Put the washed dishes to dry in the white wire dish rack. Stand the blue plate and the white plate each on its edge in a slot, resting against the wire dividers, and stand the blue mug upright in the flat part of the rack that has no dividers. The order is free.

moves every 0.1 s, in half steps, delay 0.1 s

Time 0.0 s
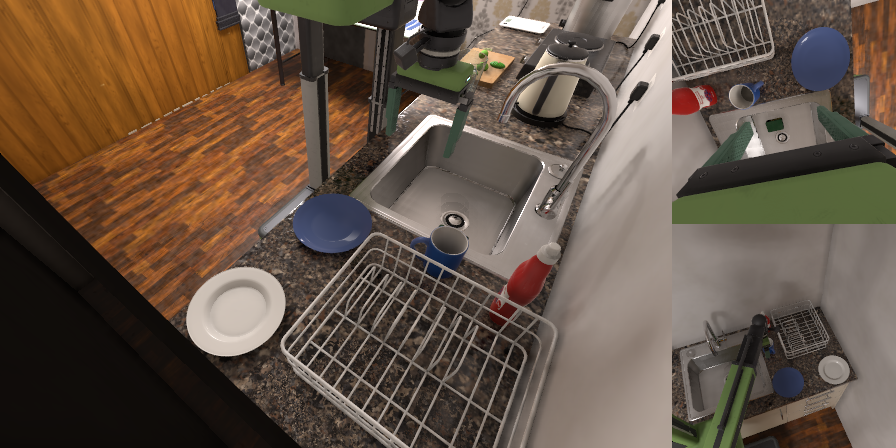C550 R541598383500600500419500559110e531531406

hold
R505500494500508500500
R513500482500522503500
R523500467500542506500
R530500455502556507500
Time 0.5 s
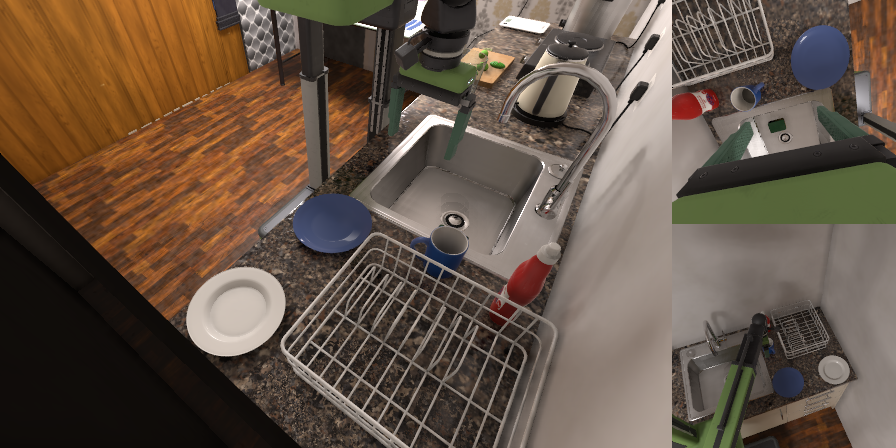C550 R542598381499600500426499567110e533531403

R535500449501566508500
R537500447499570507500
R540498447498570509500
R541498448495570509500
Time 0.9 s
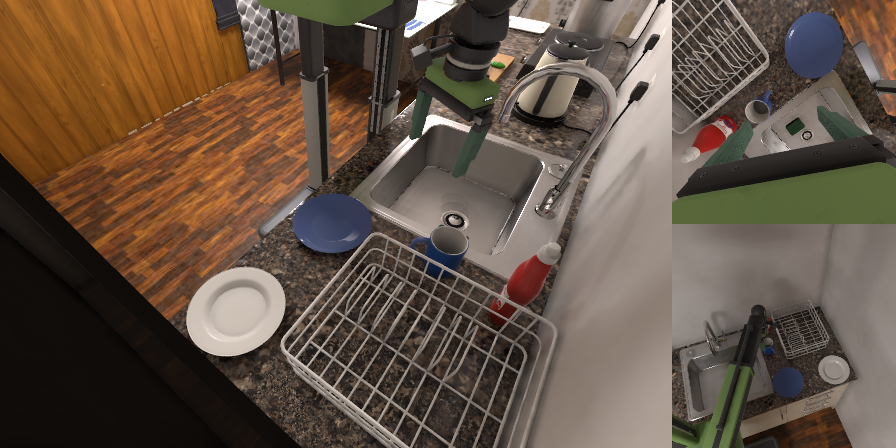C550 R549597372494600502460496591110e542531393

R542498447495570509500
R541498448495570509500
R538498451495564509500
R534498460494554508500
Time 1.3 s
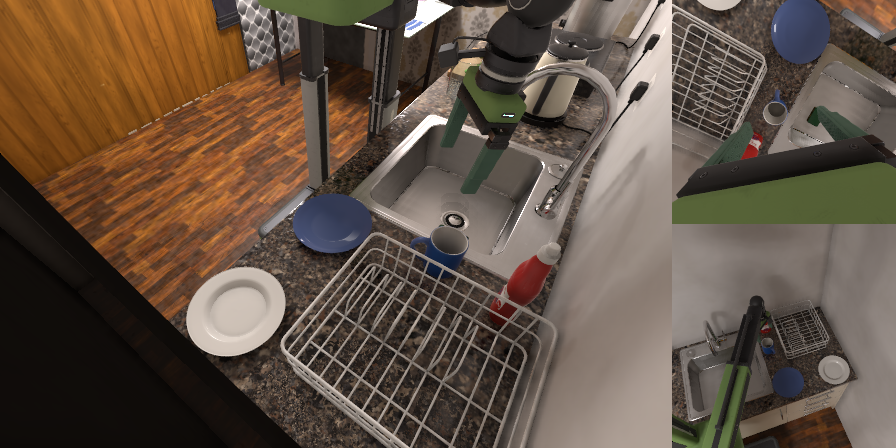C550 R556597363489599503501497600110e552531383

R527498471495542506500
R521498478496530505500
R513498485497520503500
hold
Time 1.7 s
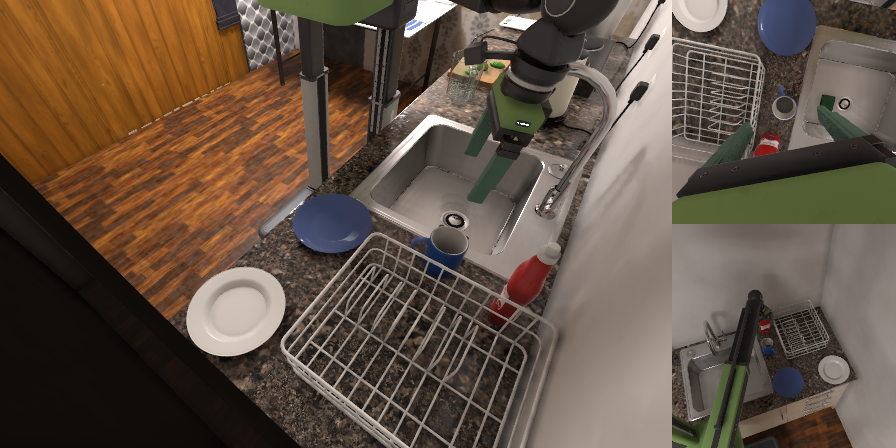C550 R560597358486599504523500597110e558531378

hold
hold
hold
R500504500
R500512500e499512502
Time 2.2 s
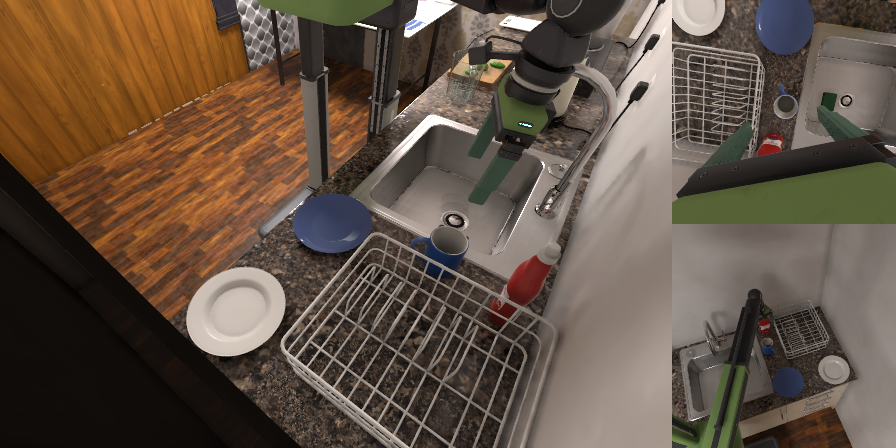C550 R561597358486599503524500597110e558531378

R500526500e499526502
R498542499e497540500
R498556499e497550500
R498568499e494556500
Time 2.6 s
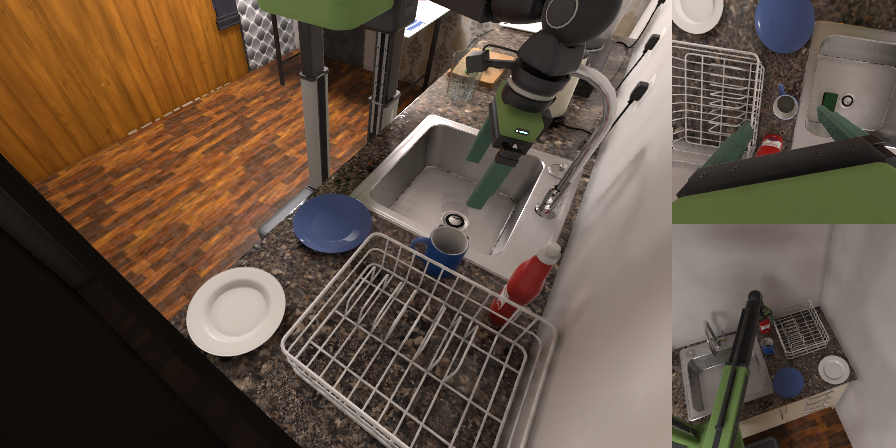C550 R561601358486599503524500597110e558534378

R500568500e496556502
R500568500e496554502
R500566500e499554502
R500568500e499554502
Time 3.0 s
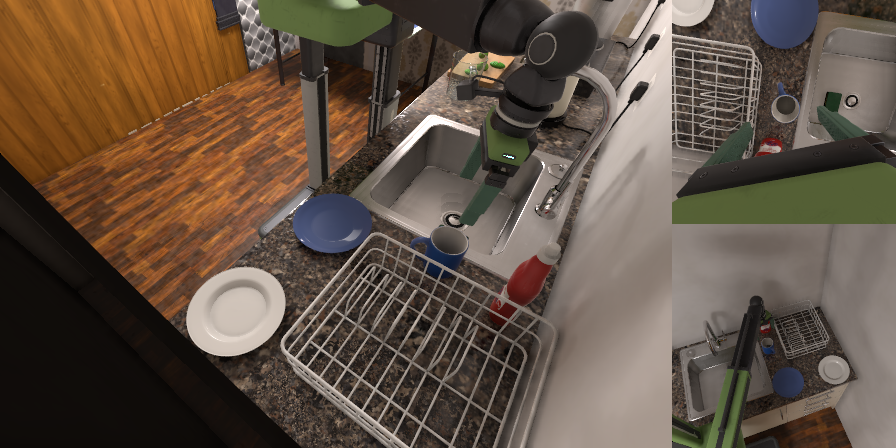C550 R561612358487599503524500597110e557547378

R500568500e499554502
R500566500e499554502
R500568500e499554502
R500566500e499554502
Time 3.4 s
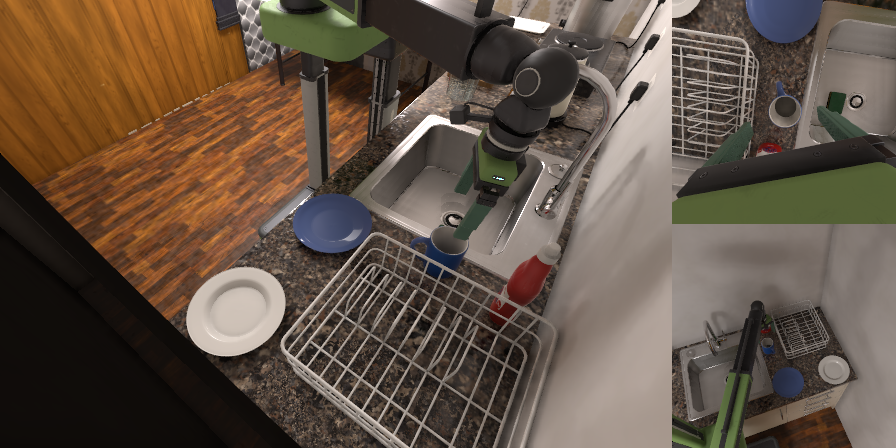C550 R561622358487599503524500597110e557557378

R500566500e499554502
R500566500e499554502
R500560500e500554500
R500548500e503548500
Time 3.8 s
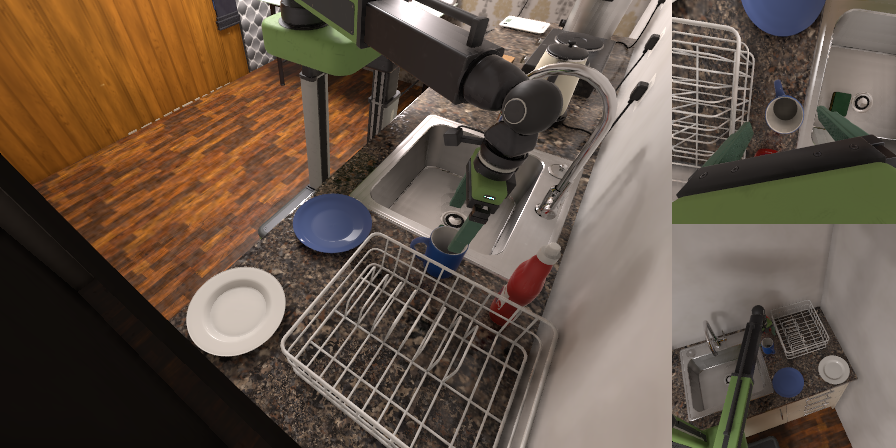C550 R561632358487599503524500597110e558567378

R500530500e503530500
hold
hold
hold
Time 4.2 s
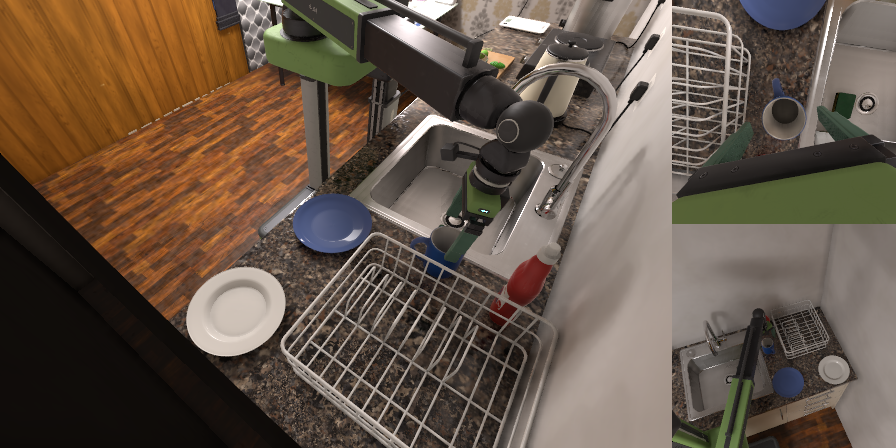C550 R561637358486599503524500597110e558571378

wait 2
R500506500
R500520500e499520502
R500536500e499536502
R498548499e497548500
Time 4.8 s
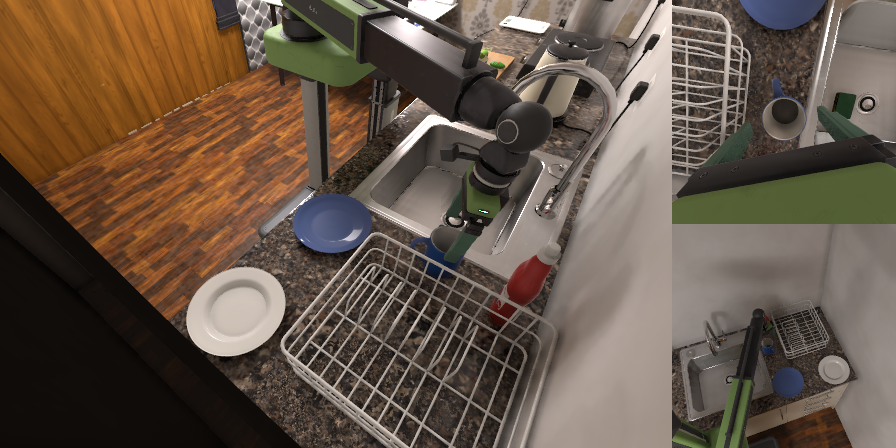C550 R561639358486599503524500597110e558573378

R498548499e497548500
R498538499e499538502
R500520500
hold
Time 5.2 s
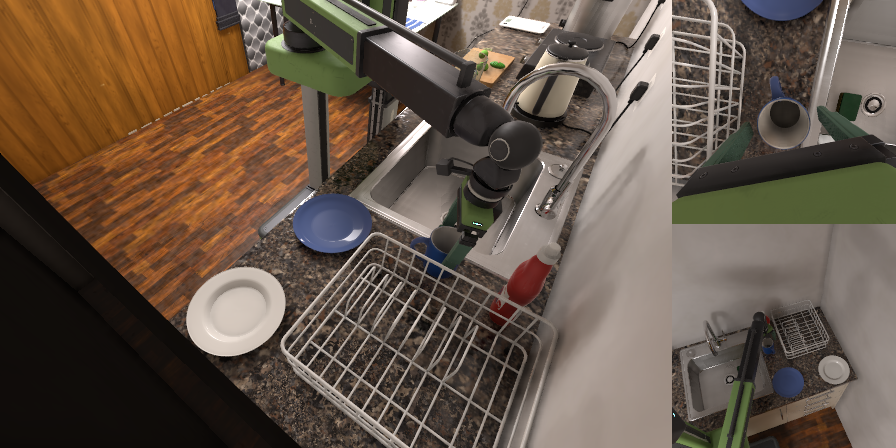C550 R561647358486599503524500597110e558581378

hold
R500498500500500500460
R500500500500500500460
R500500500500500500460
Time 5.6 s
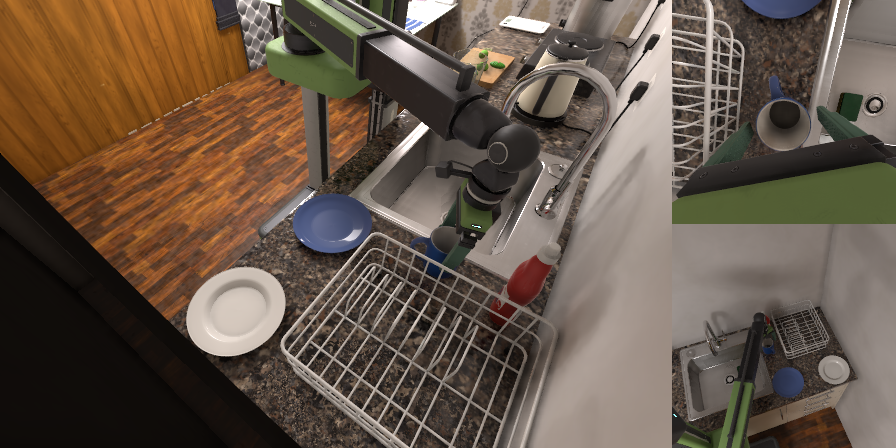C550 R561647358486599503524500597094e558580378

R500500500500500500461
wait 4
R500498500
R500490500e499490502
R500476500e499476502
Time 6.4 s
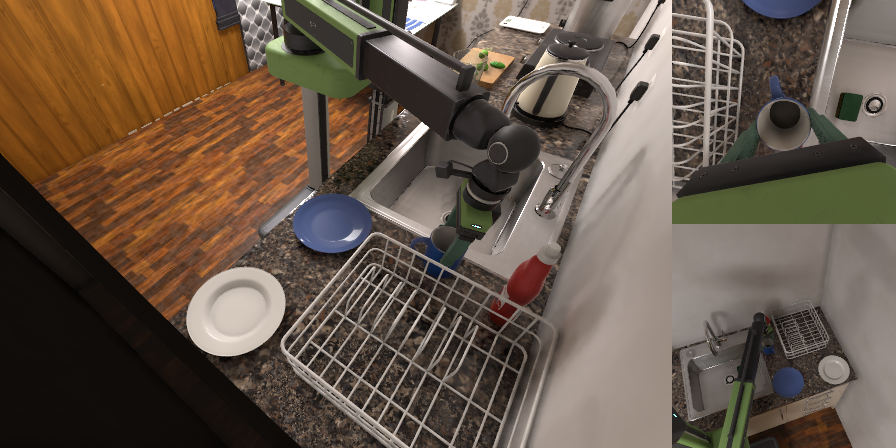C550 R561647358486599503524500597077e558580378

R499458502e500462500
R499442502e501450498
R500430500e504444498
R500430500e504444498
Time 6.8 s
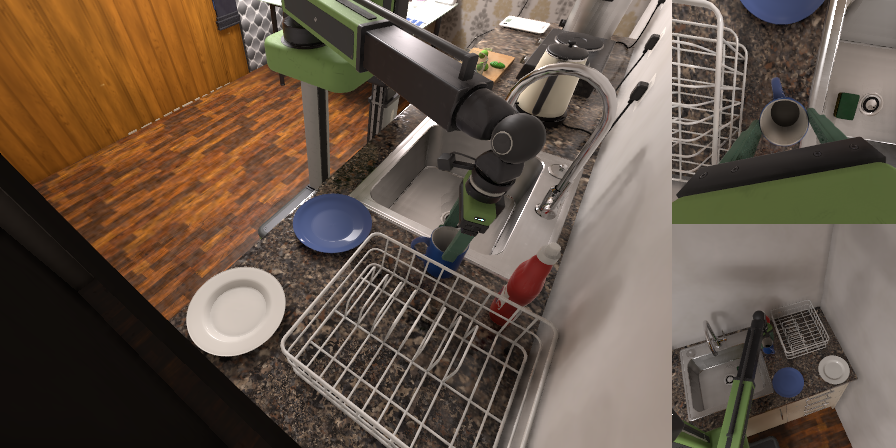C550 R561640358486599503524500597079e558572378

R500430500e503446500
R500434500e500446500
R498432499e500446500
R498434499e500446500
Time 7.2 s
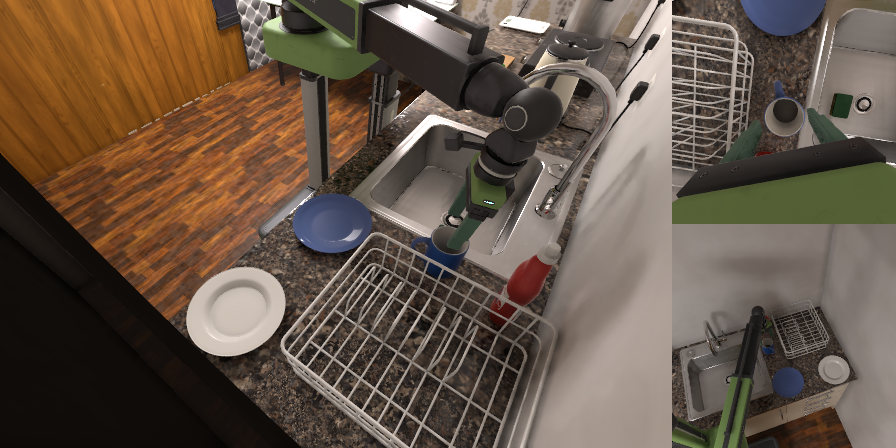C550 R561631358485599504524500597078e559565378

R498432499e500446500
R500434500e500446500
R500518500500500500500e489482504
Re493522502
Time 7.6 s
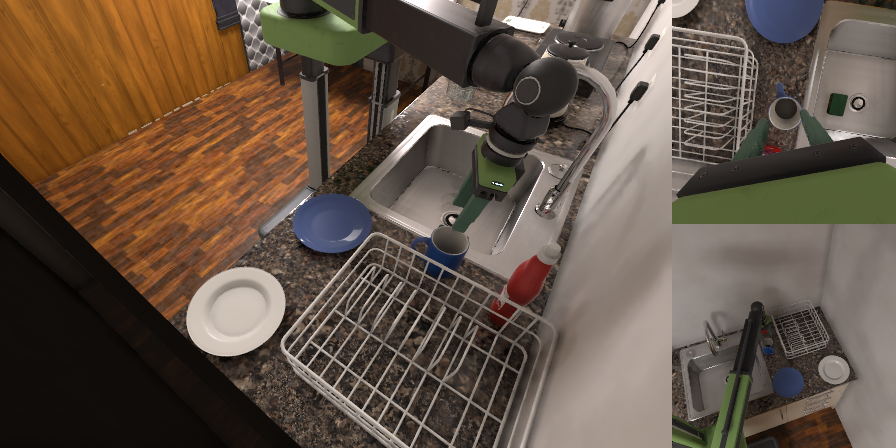C550 R561620358486599504524500597055e558553378

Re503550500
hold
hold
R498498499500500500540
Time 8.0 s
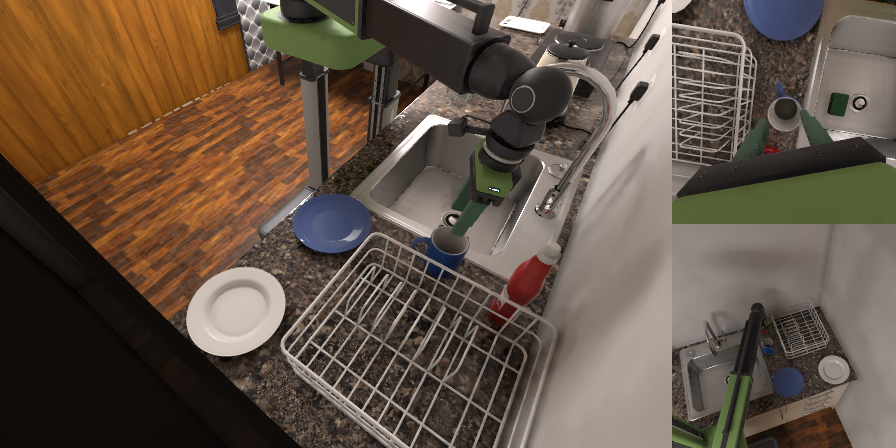C550 R561626358485599504524500597055e558560377

R500498497500500500540
R501500496500500500540
R501500498500500500538
hold
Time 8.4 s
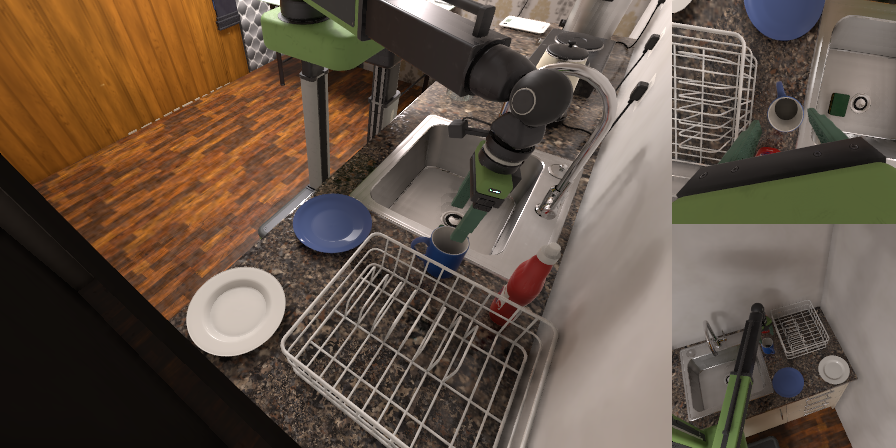C550 R561626357485599504524500597094e559559377

hold
hold
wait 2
R500504500
R500516500e500516500
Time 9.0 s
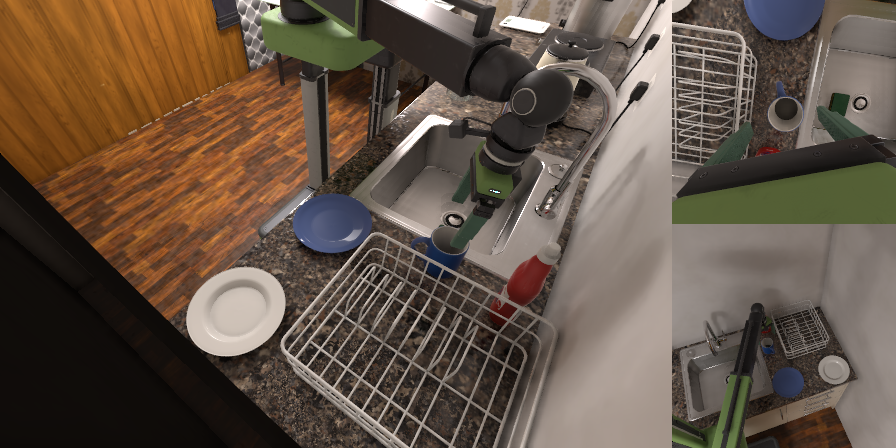C550 R561626358485599504524500597110e559560377

R500534500e500534500
R498552499e498546499
R498564499e496554499
R498570499e494556500
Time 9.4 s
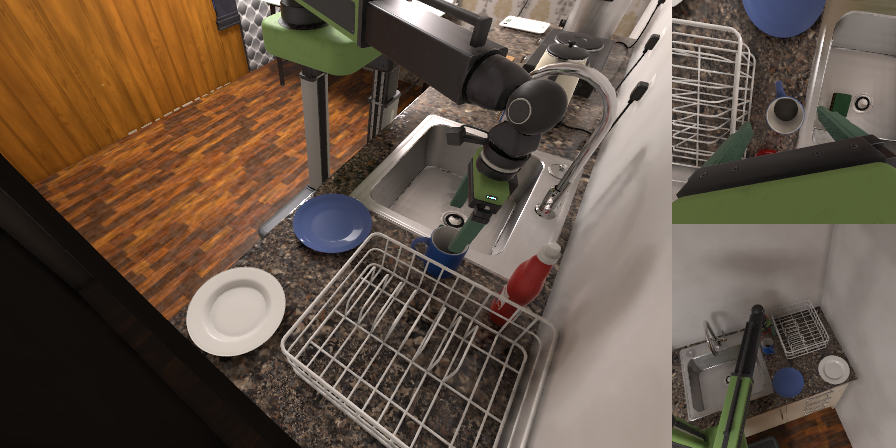C550 R561632357486599503524500597110e558567377

R500568500e497556500
R500566500e500554500
R500560500e503554500
R500548500e504550498
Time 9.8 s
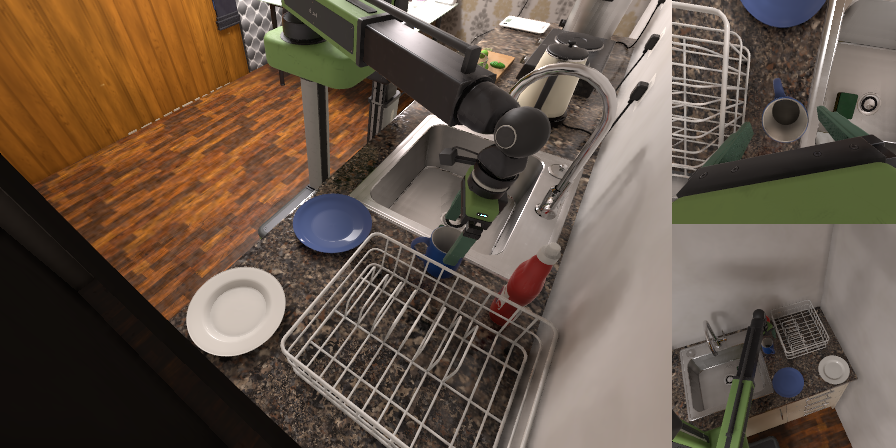C550 R561641357486599503524500597110e558574377

hold
hold
hold
R500498500500500500460
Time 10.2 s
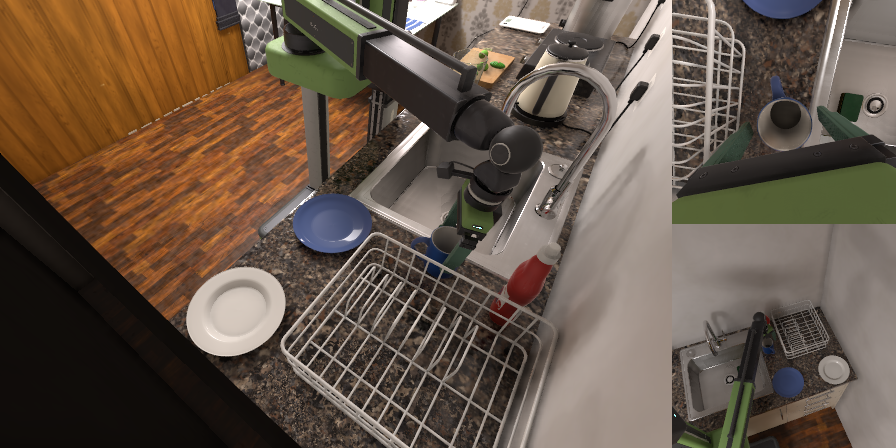C550 R561647357485599504524500597110e559580377

R500500500500500500460
R500500500500500500460
R500500500500500500465
hold
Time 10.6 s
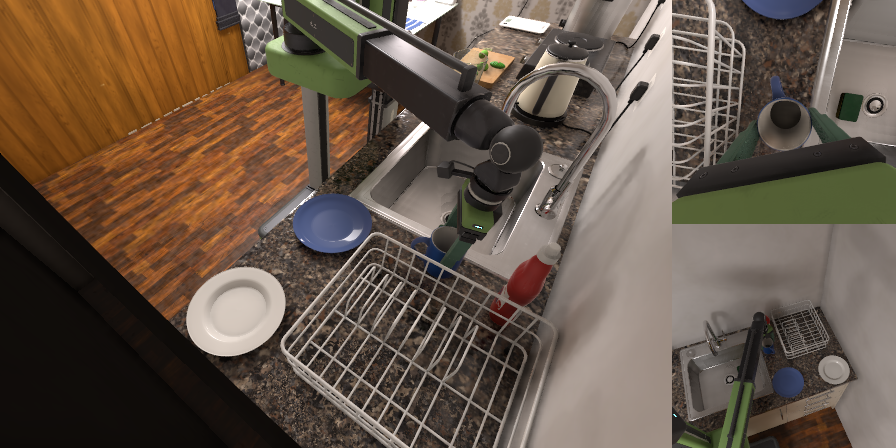C550 R561647358485599504524500597077e559580377

hold
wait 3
R500492500e498492499
R500480500e498480499
R498462499e500464500
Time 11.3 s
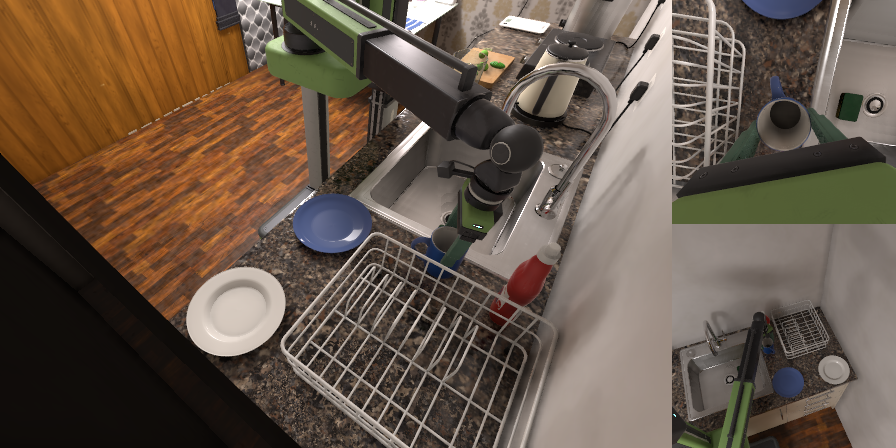C550 R561646357486599504524500597077e559579377

R499446502e501452498
R500432500e505446497
R500430500e507444498
R500430500e504444498
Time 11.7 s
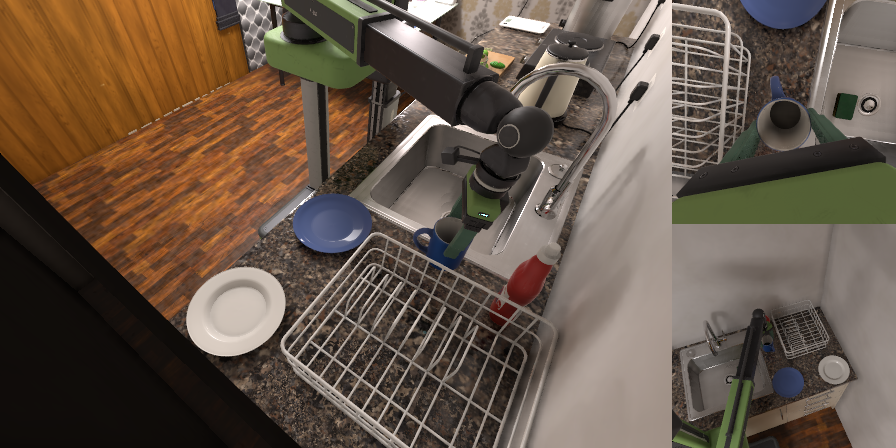C550 R561636357485599504524500597077e559570377

R499430502e503446500
R499430502e501446498
R500430500e501446498
R500430500e501446498
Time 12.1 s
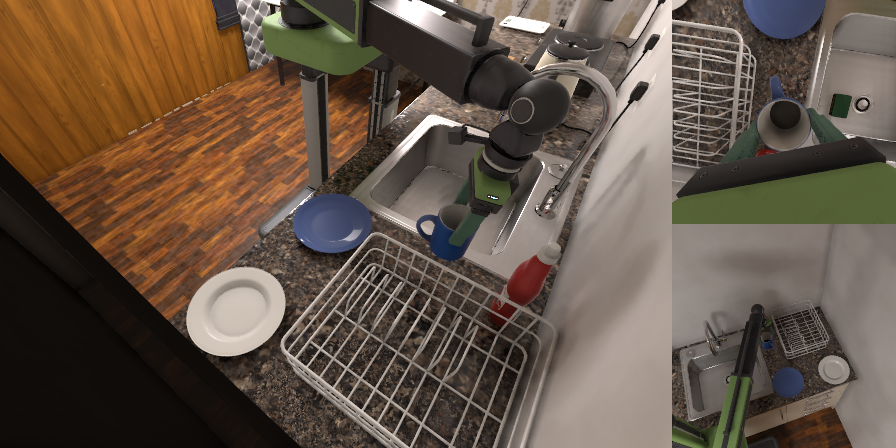C550 R561626357484599504524500597077e559560377

R500432500e501446498
R500430500e501446498
R500436500e498446499
R500446500e496448502
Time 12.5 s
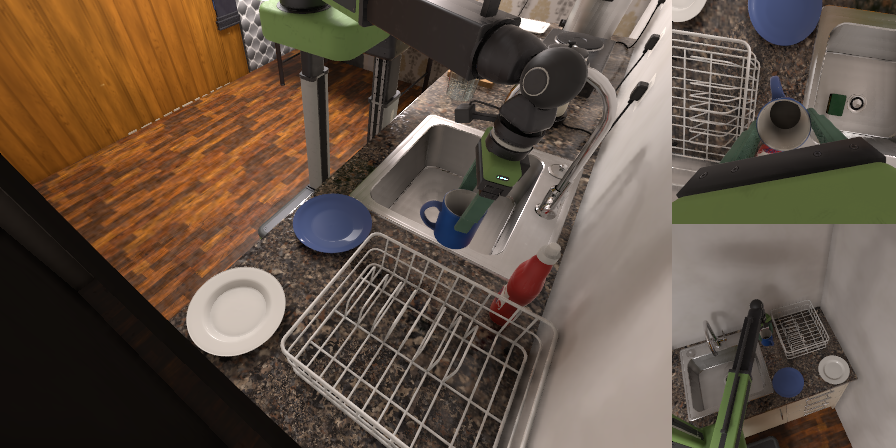C550 R561616357485599504524500597077e559550377

R500462500e494464500
Re497484500
hold
hold
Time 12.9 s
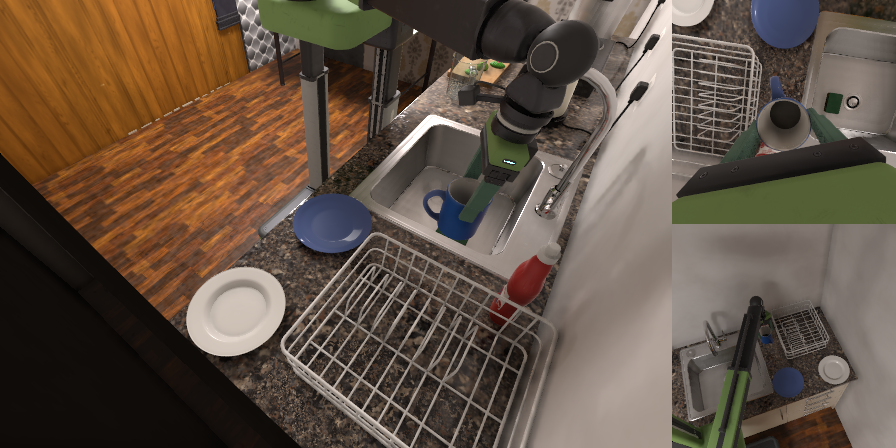C550 R561612357486599504524500597077e559545377

hold
hold
R489500491500490500500
R479500482500480500500
R466500469500468500500
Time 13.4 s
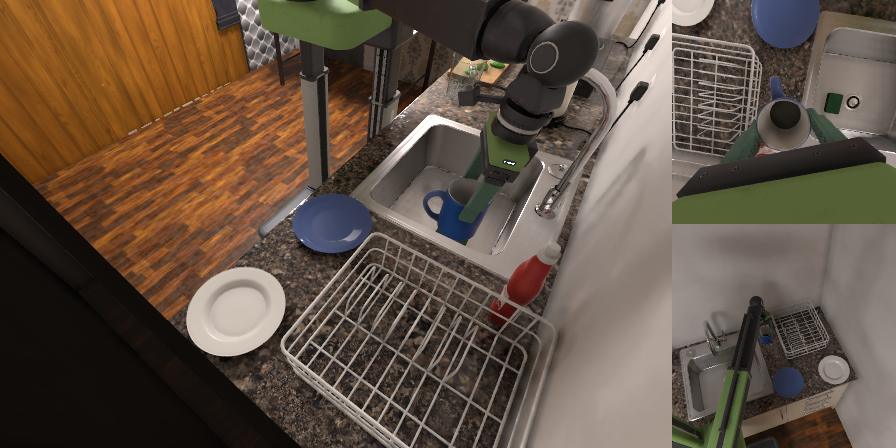C550 R560612357485599503521500598077e557545376

R459500462500460500500
R455500457500456500500
R454500456500454500500
R454500456499454502500
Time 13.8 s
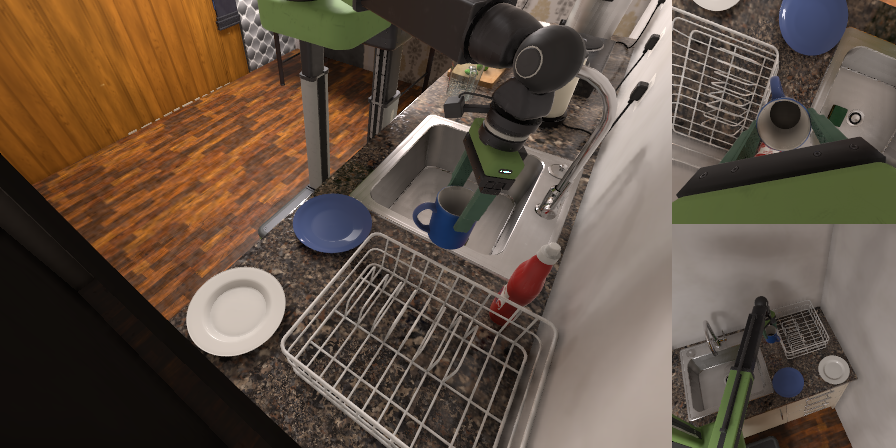C550 R553612350485599500497500600077e551545372

R454500456499454502500
R454500456499454502500
R454498456500454500500
R455498457500454500500
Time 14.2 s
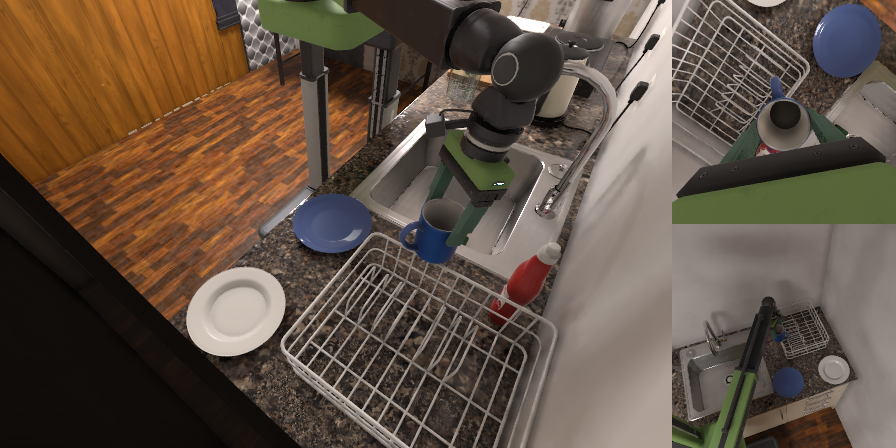C550 R545612342486599495469500595077e544546368

R454498456500454500500
R455500457499454502500
R455500457499454502500
R457500455499454502500
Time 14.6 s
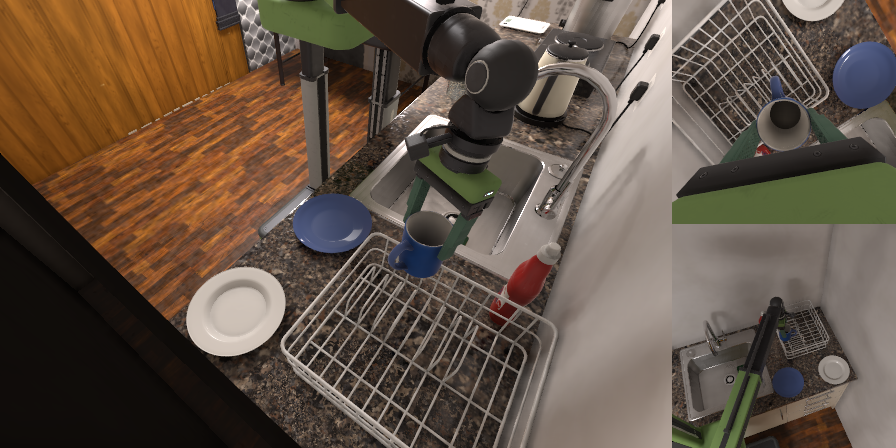C550 R537612334488599491444500583077e536546363

R457498455500454500500
R454498456500454500500
R455500457500454500500
R455500457499456502500
